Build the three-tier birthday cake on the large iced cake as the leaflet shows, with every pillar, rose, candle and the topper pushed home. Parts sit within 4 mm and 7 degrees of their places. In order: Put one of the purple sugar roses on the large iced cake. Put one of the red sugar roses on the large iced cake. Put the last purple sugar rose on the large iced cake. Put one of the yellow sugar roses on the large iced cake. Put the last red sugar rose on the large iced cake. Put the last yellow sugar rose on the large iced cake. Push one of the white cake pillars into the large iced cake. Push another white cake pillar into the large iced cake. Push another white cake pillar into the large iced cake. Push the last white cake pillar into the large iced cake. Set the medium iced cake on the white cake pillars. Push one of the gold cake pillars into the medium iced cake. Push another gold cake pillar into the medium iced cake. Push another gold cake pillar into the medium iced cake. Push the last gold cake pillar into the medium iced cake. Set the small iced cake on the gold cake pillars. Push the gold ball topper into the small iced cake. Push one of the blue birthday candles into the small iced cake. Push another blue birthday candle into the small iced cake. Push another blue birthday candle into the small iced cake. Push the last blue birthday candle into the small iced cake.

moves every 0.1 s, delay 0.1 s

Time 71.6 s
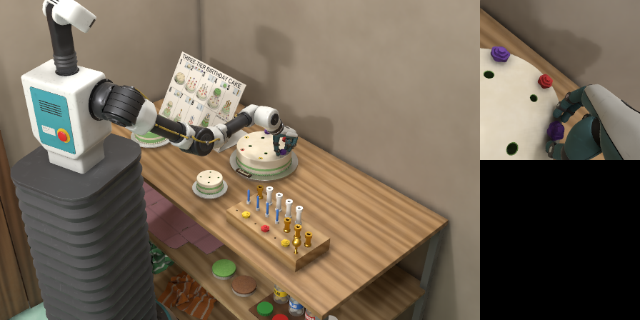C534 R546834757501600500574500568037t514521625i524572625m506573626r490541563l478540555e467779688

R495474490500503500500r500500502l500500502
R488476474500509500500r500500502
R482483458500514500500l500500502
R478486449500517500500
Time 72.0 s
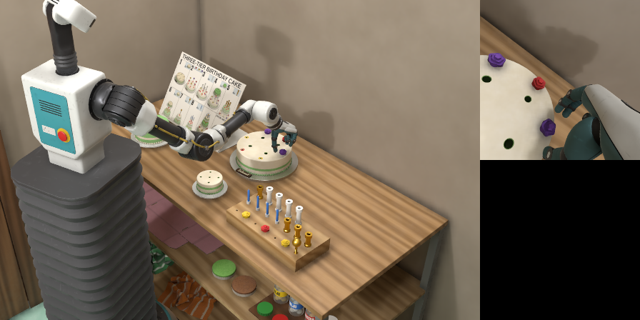C534 R543825751501600500579499562055t515512625i524581625m506582626r490540566l478540558e466786677

R476489445500519501500l501500501
R475491444500520501500l501500501
R476492444500520501500
R476494444500519501500
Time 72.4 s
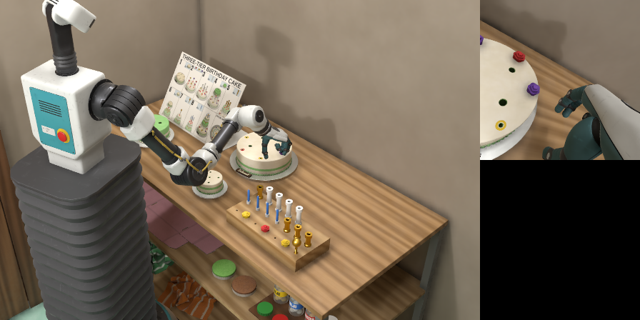C534 R536822732501600500591499543055t515512625i524581625m506582626r490540566l479540559e463794661

R476495444499519501500
R476495444499520500500
R476496444499520500500
R476497444500520501500
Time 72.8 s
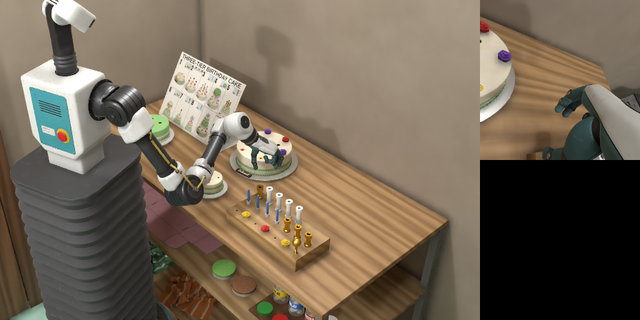C534 R526820707501600500599499514055t515512625i524581625m506582626r490540566l479540559e461795633

R476498444500520501500
R477499447500519501500
R479500451499517501500
R482501457499515501500
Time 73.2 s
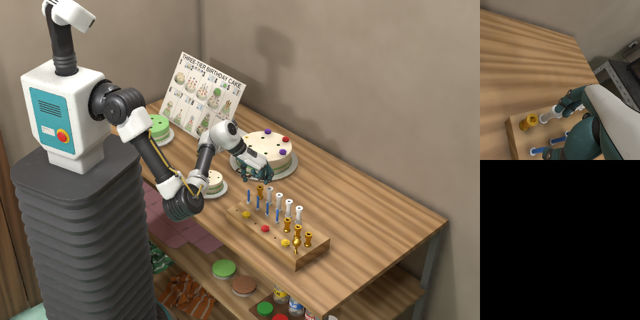C534 R518819687501600501600499490055t515512625i524581625m506582626r490540566l479540559e464786615

R485503465499513500500
R488506474500510500500
R492506484500507501500
R496504494
